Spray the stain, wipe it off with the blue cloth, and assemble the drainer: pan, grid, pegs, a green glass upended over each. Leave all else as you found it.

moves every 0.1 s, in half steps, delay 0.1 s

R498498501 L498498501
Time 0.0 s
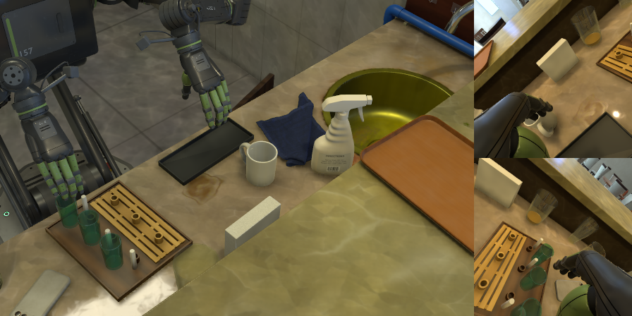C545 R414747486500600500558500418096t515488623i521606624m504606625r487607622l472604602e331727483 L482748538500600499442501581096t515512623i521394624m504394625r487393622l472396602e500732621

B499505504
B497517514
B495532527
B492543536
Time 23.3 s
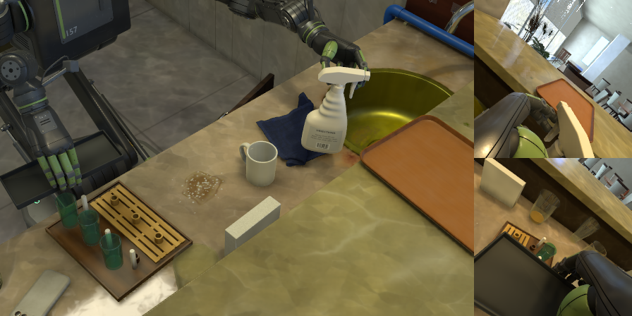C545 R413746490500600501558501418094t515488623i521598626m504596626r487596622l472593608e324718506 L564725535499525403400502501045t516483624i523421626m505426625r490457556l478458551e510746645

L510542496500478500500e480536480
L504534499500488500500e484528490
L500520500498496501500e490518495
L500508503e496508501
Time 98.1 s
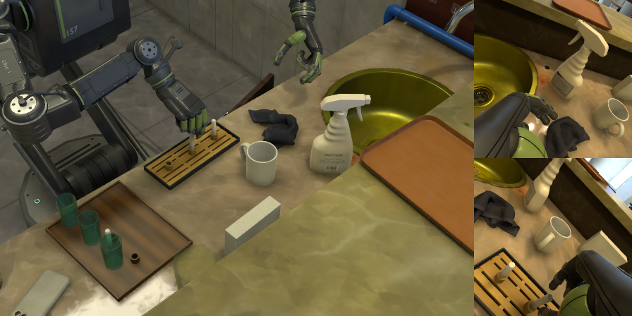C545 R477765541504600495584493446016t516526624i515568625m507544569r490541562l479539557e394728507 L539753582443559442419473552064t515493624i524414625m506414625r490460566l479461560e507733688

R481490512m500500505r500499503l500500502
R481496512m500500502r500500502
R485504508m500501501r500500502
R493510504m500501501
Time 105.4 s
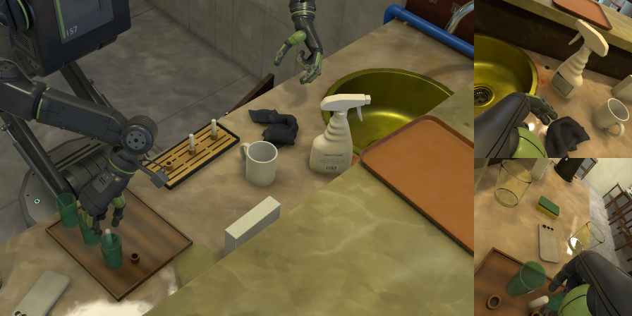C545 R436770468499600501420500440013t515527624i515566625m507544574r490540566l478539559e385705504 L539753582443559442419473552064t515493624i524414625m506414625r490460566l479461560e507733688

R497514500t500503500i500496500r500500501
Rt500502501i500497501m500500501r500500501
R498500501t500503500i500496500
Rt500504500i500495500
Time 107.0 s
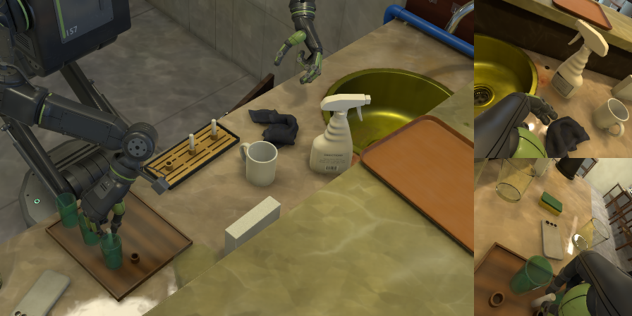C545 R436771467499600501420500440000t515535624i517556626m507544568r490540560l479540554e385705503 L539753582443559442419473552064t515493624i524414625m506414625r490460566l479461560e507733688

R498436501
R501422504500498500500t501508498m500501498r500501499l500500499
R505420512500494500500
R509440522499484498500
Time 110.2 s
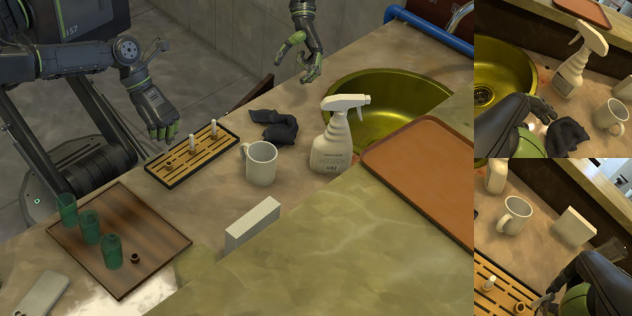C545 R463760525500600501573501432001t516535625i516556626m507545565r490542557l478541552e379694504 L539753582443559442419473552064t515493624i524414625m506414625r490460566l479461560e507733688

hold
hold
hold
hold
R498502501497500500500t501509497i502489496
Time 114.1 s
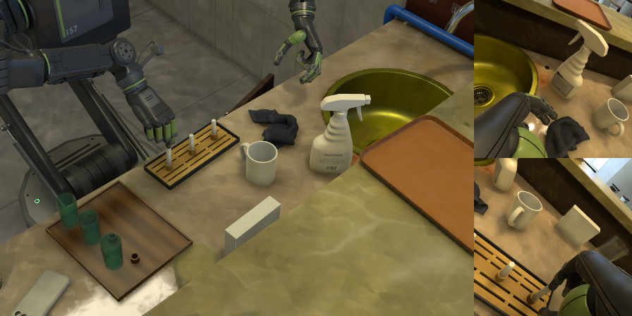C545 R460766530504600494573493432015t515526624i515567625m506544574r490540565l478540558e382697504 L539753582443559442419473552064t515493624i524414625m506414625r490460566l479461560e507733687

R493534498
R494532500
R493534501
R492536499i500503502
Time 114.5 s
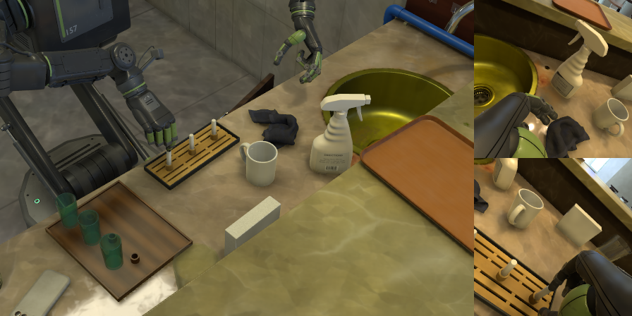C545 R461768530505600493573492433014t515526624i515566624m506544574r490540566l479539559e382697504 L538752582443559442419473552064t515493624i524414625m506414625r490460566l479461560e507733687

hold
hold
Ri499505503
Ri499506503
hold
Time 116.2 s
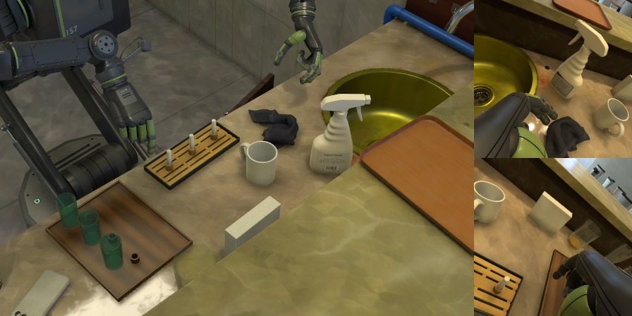C545 R445755516501600496556496417047t515505624i515590625m506544574r490540566l479539559e362692502 L539753582443559442419473552064t515493624i524414625m506414625r490460566l479461560e507733687

R432498437503534500500e438508499
R432498437503534500500
R432500437501534502500
R432498437501536502500
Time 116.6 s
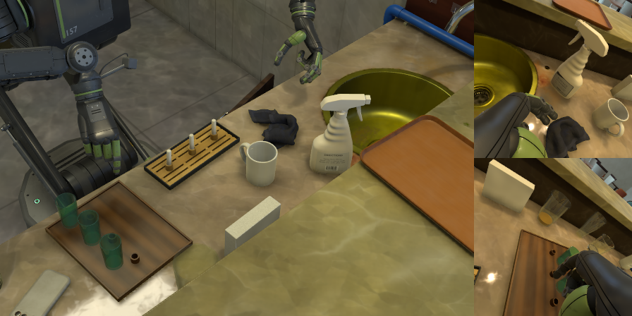C545 R431755502500600498533498406048t515504624i515590625m506544574r490540566l479539559e348694502 L539753582443559442419473552064t515493624i524414625m506414625r490460566l479461560e507733687

R432500437501534502500
R433504439501532502500
R442512449500526500500
R454520460500520500500
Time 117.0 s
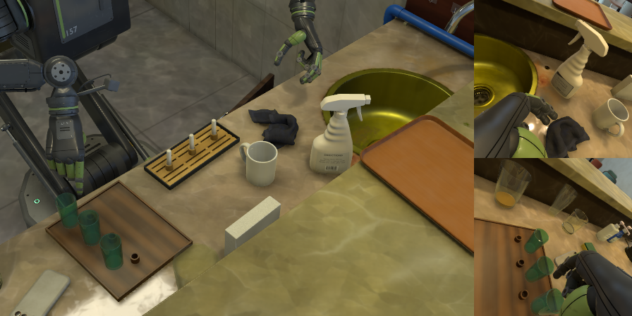C545 R416755489499600500508500400048t515504624i515590625m506544574r490540566l479539559e337699503 L539753582443559442419473552064t515493624i524414625m506414625r490460566l479461560e507733687

R470524475500512500500
R485520489e491502502
R495510497e498498501
R500500500500500500500
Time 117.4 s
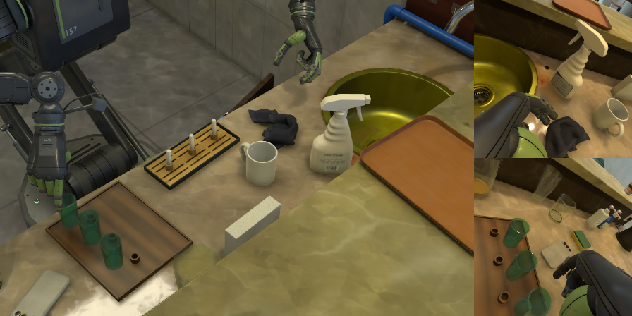C545 R411760484500600500501500400048t515504624i515590625m506544574r490540566l479539559e334701504 L539753582443559442419473552064t515493624i524414625m506414625r490460566l479461560e507733687

hold
R498498501
hold
Rt500498500i501502500m500500504
Rt500493501i504508501m499505523
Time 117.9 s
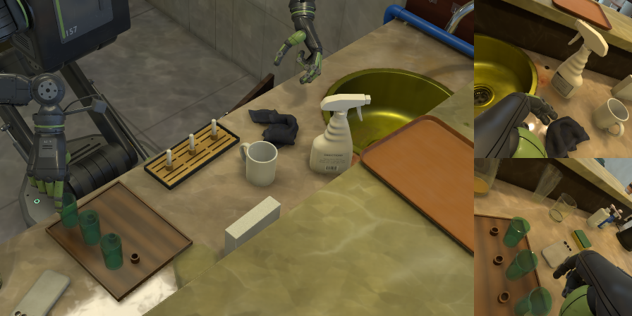C545 R411760484499600500501500400048t515504624i515590625m506544575r490540566l479539559e335701504 L539753582443559442419473552064t515493624i524414625m506414625r490460566l479461560e507733687

Rt500488500i506510501m499528544
Rt500487498i506510500m500551544
Rt500491498i505508498m501555527
Rm502538508
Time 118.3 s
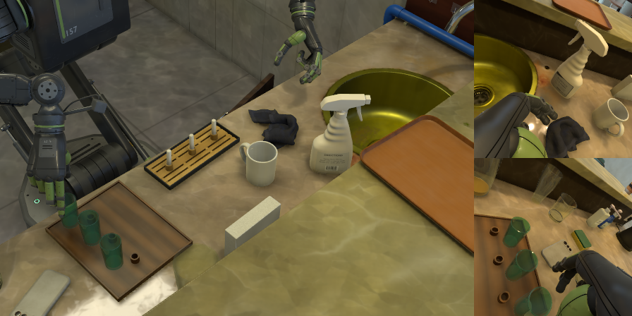C545 R411760484499600500501500400091t515490624i522603625m505589625r490540566l479539559e335701504 L539753582443559442419473552064t515493624i524414625m506414625r490460566l479461560e507733687

Ri502503499m501518500
hold
Rt500505501i501496500m500494500
R500504500t500511501i500489500m500488500
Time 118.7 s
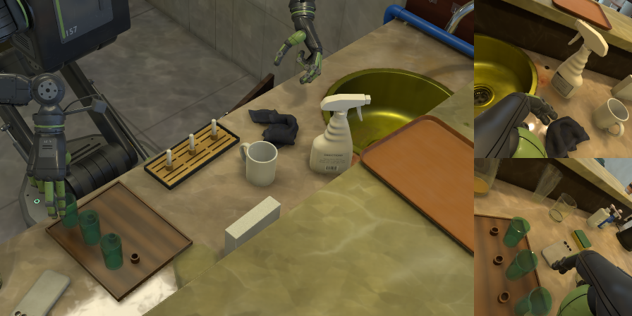C545 R411760484500600500501500400096t515489623i524602625m506605625r490540566l479539559e335701504 L539753582443559442419473552064t515493624i524414625m506414625r490460566l479461560e507733687

R501510502t500515501m500488500
R501520502t500508500m500495500
R500530503t500509500i500492499m500491500
R500534503t500503500i500499500m500498500
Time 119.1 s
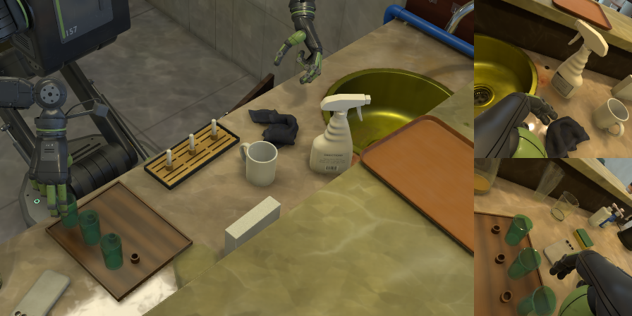C545 R411765484499600500501500400074t515502624i523591625m506593625r490540566l479539559e336702503 L539753582443559442419473552064t515493624i524414625m506414625r490460566l479461560e507733687

R498530501t500510501i500496501m500494500r500500499l500500499
R498524501t500505500i500495500m500495500r500500501l500500501
R498514501i500496500m500495500l500500501
R498506501t500502499i500497499m500495500r500500501
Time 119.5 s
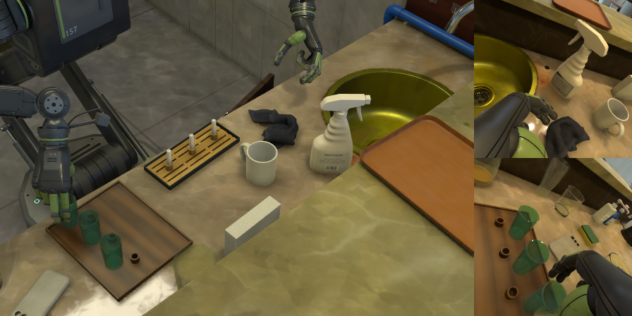C545 R412771485499600500501500400060t515510625i523584626m506586625r490540566l478539560e337704503 L539753582443559442419473552064t515493624i524414625m506414625r490460566l479461560e507733687

Rt500503500i500499500m500498500r500500499
Rt500512499i500495500m500494499r500500497l501500498
Rt500503500i500498500m500498500r500500499l501500500
Rt500508500i500494500m500495500r500501499l500500498
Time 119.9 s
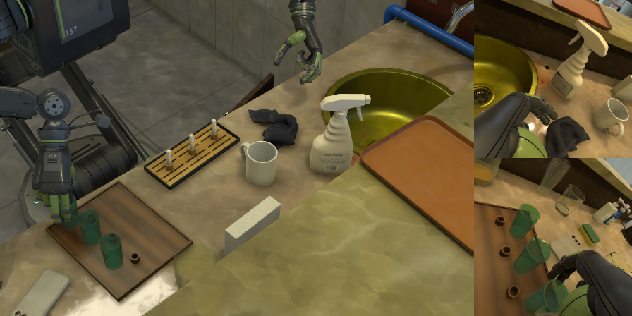C545 R412771485499600500501500400048t515518624i523581625m506581625r490540565l479539559e337704503 L539753582443559442419473552064t515493624i524414625m506414625r490460566l479461560e507733687

Rt500503500i500495500m500496500r500500501l500500501
Rm500495500r500500501
Rt500503500i500495500m500495500
Ri500495500m500496500
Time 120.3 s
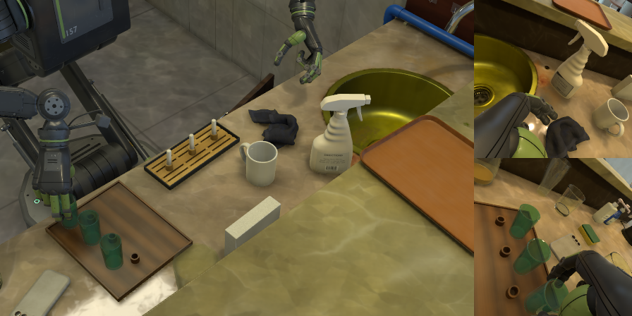C545 R412771485499600500501500400041t515521624i523576625m506576625r490540566l479539560e337704503 L539753582443559442419473552064t515493624i524414625m506414625r490460566l479461560e507733687

Rt500503500i500495500m500495500
Rt500501500i500499500m500499500
Rt500509498i500497499m500497499r500500498l500500499
Rt501517496i500493498m500494498r500500497l501500497
Rt501520495i499491498m500491497
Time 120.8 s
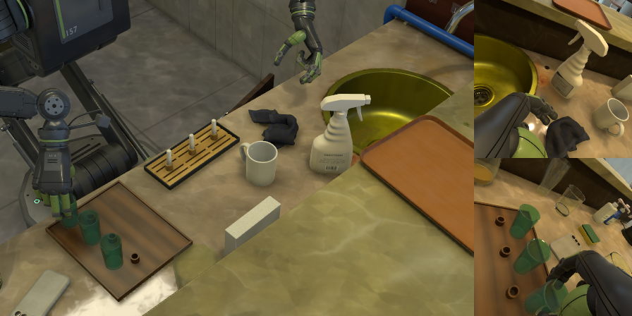C545 R412771485499600500501500400037t515522624i524573625m506574625r490540564l479539559e337704503 L539753582443559442419473552064t515493624i524414625m506414625r490460566l479461560e507733687

Rr500500497l501501497
Rt502519495i499490498m500490497r500500497l501500498
Rl500500498
Rr500500497l500500498
hold
Rr500501497l500501498
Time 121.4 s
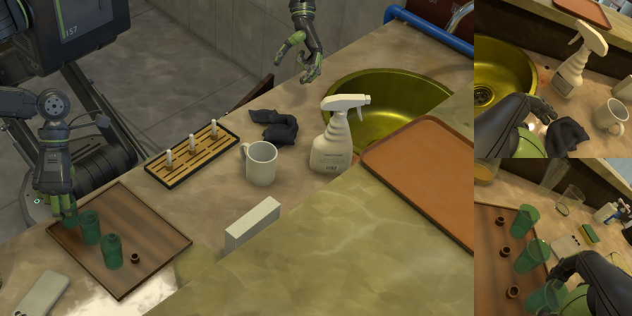C545 R412771485499600500501500400036t516523624i524573625m507574625r490540559l479540554e337704503 L539753582443559442419473552064t515493624i524414625m506414625r490460566l479461560e507733687

hold
hold
Rr500501498l500501498
hold
hold
Rr499502499
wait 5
R499490498 L493496495
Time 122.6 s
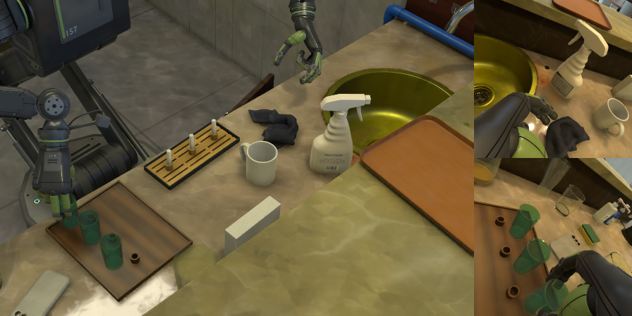C545 R412771485499600500501500400036t516523624i524573625m507574625r490543556l478542551e337704503 L539753582443559442419473552064t515493624i524414625m506414625r490460566l479461560e507733687

R499478498 L485492486500502503500
R498460501 L478490474500504506500
R498444501 L470488465498504507500
R497424500 L462484456498504510500
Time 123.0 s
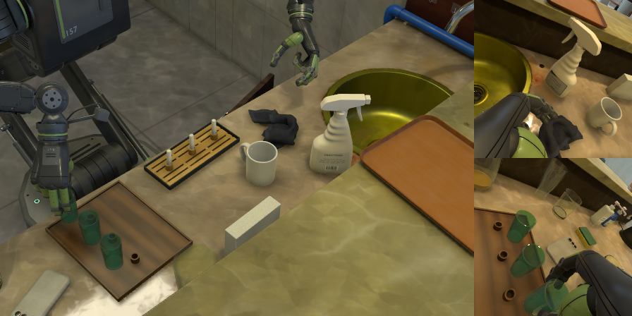C545 R412763484500600500501500400036t516523624i524573625m507574625r490543556l478542551e335702503 L534751577440557443421470554064t515493624i524414625m506414625r490460566l479461560e509735684

R500410500e492466509 L456482450498506513500
R500406500500502497500 L451482447498506513500
R503412500505502493500 L452482446498506513500
R508434501509504486500 L452482446498506513500
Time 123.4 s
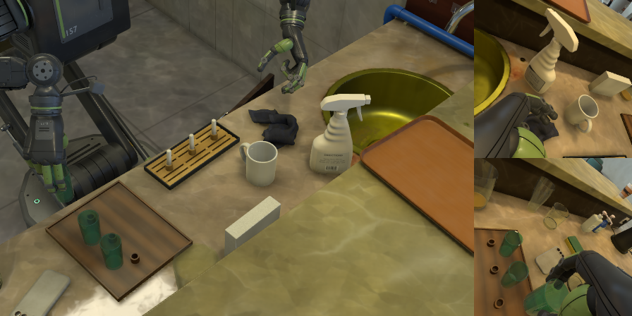C545 R412744484502600502500502400036t516523624i524573625m507574625r490543556l478542551e334696505 L524747565432550446427464558064t515493624i524414625m506414625r490460566l479461560e511737675

R514458501514506480500 L451482444498506513500
R517476501516506473500 L451482444498506513500
R517486501519508470500 L452482446498506513500
R518488503520508469500 L451482447498506513500e505502451
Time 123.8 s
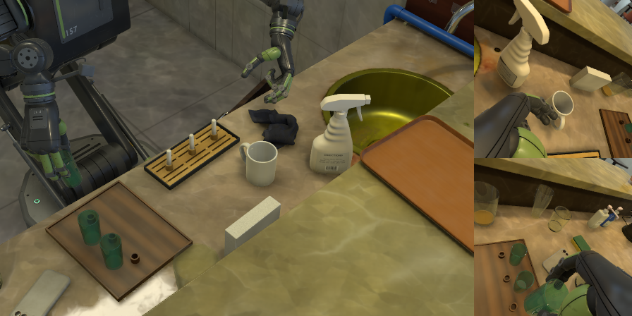C545 R417738485521597513497514401036t516523624i524573625m507574625r490543556l478542551e330697506 L513744553425542448434458562064t515493624i524414625m506414625r490460566l479461560e512739663

R520488504519508467500 L452482446498506513500e503500449
R520488504519508467500t503519496i498490498 L452482446496506514500
R518490503519508470500 L452482446496506514500
R518490503519508470500 L452482446496506511500
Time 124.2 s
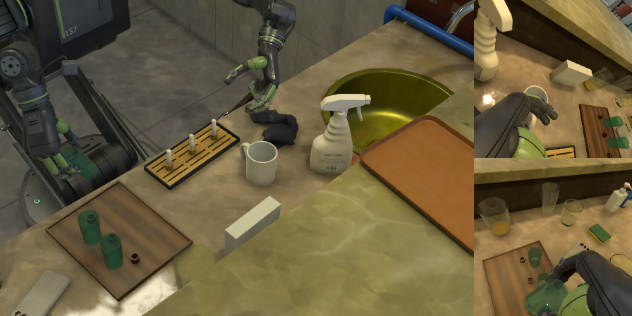C545 R422735486544586525496530405036t517523624i523573625m507574625r490543556l478542551e326701507 L503740541419533451441453566064t515493624i524414625m506414625r490460566l479461560e513740651

R520490504520508469500 L452482446496506511500
R520490504519508467500 L452482446498504513500
R522490504519508467500 L454482447498504513500
R521492506520508469500 L454482447498506513500
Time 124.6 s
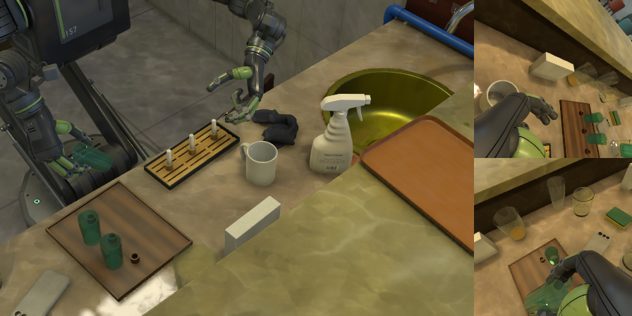C545 R427733486565568534500544410036t517523624i523573625m507574625r490543556l478542551e322705508 L492736528414524454449449569064t515493624i524414625m506414625r490460566l479461560e511741639

R521490506519508470500 L451482447498506513500
R521490506519508470500 L451484447498506513500
R522492507519508467500t500519495 L454482447498506513500e481494445
R522492507519508467500 L454482447498506513500e480490443
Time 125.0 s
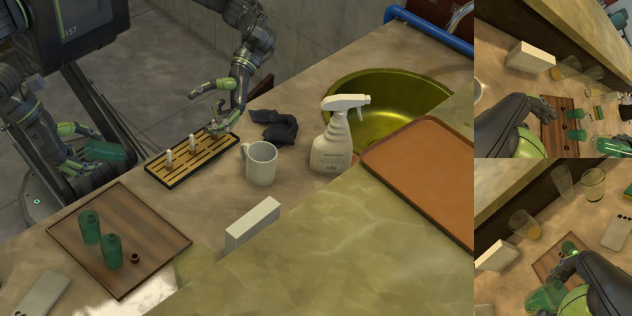C545 R433731487581545538507557418036t517523624i523573625m507574625r490543556l478542551e319709509 L481732516410515459458445572064t515493624i524414625m506414625r490460566l479461560e507741626

R522492507519508470500 L454482447498504513500
R522492507519508470500 L454482447498504513500
R522492507520508469500 L455482449498506513500
R522492507519506470500 L459484456496506511500
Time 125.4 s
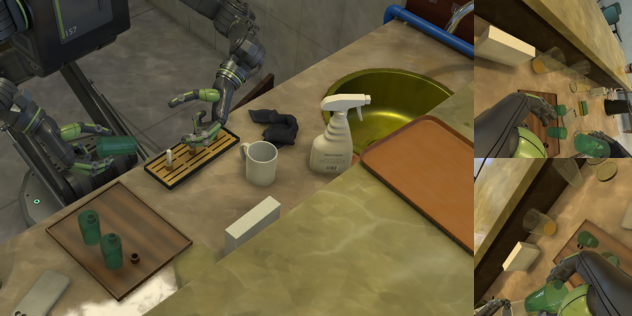C545 R438728488591520538516566427036t516523624i523573625m507574625r490543556l478542551e318711510 L471728504407506463466442574064t515493624i524414625m506414625r490460566l479461560e500739613

R521492508516506473500e503500500 L466488464497504508500
R517492507511506479500 L478490474498502507500
R511492506508504485500 L485492486
L493494495
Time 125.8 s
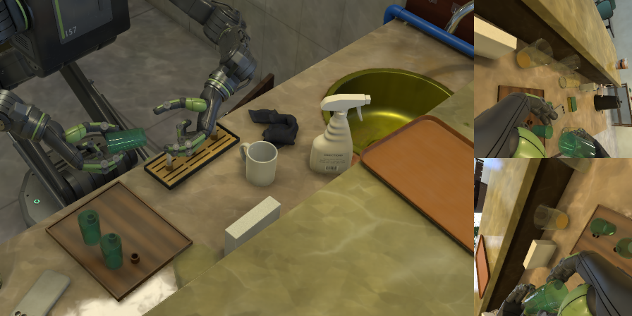C545 R442727489594501535525569432036t516523624i523573625m507574625r490543556l478542551e318712510 L465727498406501465471442576064t515493624i524414625m506414625r490460566l479461560e496738606

hold
R500498503
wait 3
R501496504 L501498504
R502496506 L504498507
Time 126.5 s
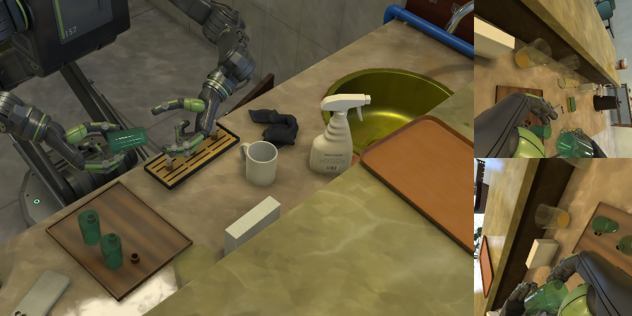C545 R442727489594500535525569433036t516523624i523573625m507574625r490543556l478542551e318712510 L465726497406501465471442576064t515493624i524414625m506414625r490460566l479461560e496738606

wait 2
L500496503
hold
L497496500
L490498498
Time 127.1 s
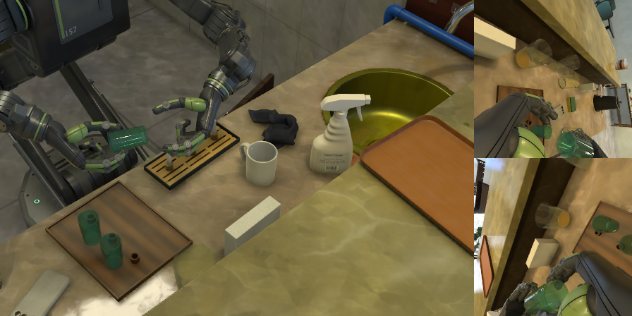C545 R442727489594500535525569433036t516523624i523573625m507574625r490543556l478542551e318712510 L465726498406501465471442576064t515493624i524414625m506414625r490460566l479461560e496738606

L479500494
L466500492
L461500489t500494500i500505500m500505500
L463500488
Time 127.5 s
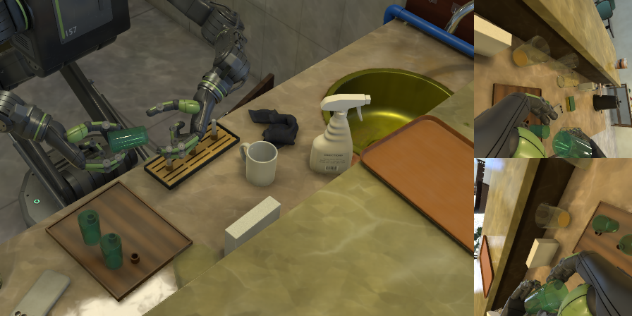C545 R442727489594500535525569433036t516523624i523573625m507574625r490543556l478542551e318712510 L460727496406501465471442576064t515493624i524414625m506414625r490460566l479461560e494739604

L468498491i500505500m500505500
L478496496t500495500i500501500m500501500
L489496499t500499500i500501500m500501500
L496498501
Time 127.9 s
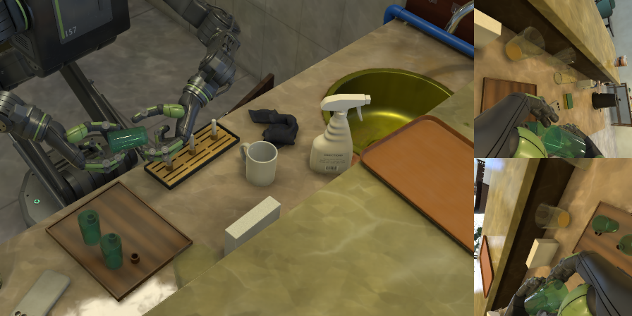C545 R442727489594500535525569433036t516523624i523573625m507574625r490543556l478542551e318712510 L454727493406501465471442576052t515486624i524419625m506419625r490460566l479461560e492739602

hold
Lt500497500i500504500m500503500
Lt500496500i500505500m500505500
Lt500496500i500505500
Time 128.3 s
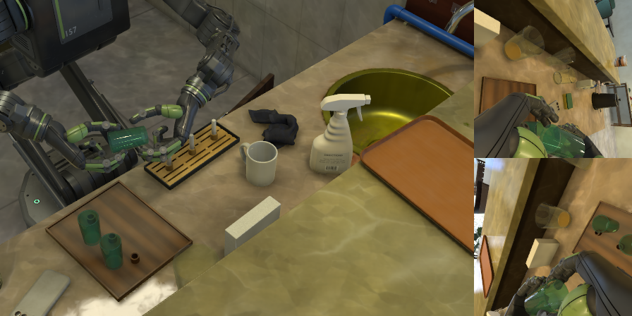C545 R442727489594500535525569433036t516523624i523573625m507574625r490543556l478542551e318712510 L454727493406501465471442576050t515485624i524421625m506420625r490460566l479461560e492739602

Lt500496500i500505500m500505500
Lt500497500i500505500m500505500
Lt500497500i500505500m500505500
Lt500497500i500505500m500505500
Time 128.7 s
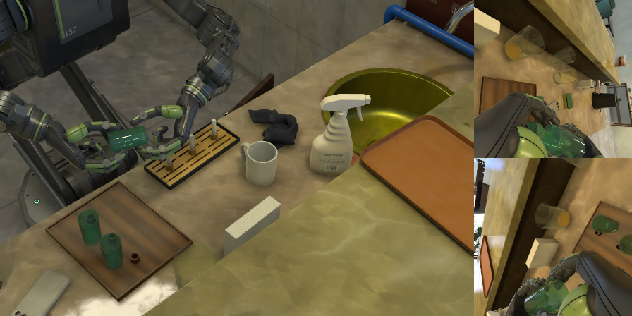C545 R442727489594500535525569433036t516523624i523573625m507574625r490543556l478542551e318712510 L454727493406501465471442576039t515481624i524427625m506427625r490460566l479461560e492739602

Lt500496500i500505500m500505500
Lt500499500i500501500m500501500
Lt501491499i499504499m500503499r500500498l500500499
Lt501483497i499508498m500507498r500500497l501500497
Lt502480495i499510497m500509496
Lr500500497l501499497
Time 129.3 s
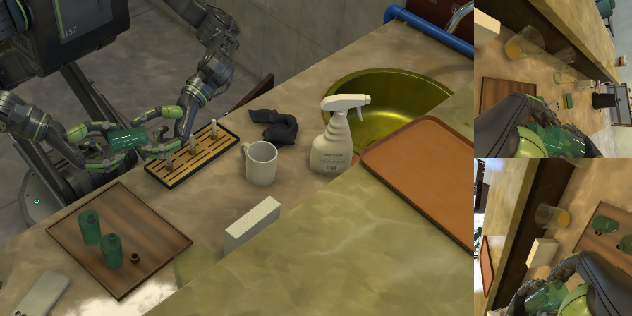C545 R442727489594500535525569433036t516523624i523573625m507574625r490543556l478542551e318712510 L454727493406501465471442576034t515478624i524430626m506429625r490460564l479461558e492739602

Lt502480495i498512497m499511496r500500497l501500497
hold
Lr500500497l500500498
hold
Lt501485496i499509498m500508498r500499497l500500498
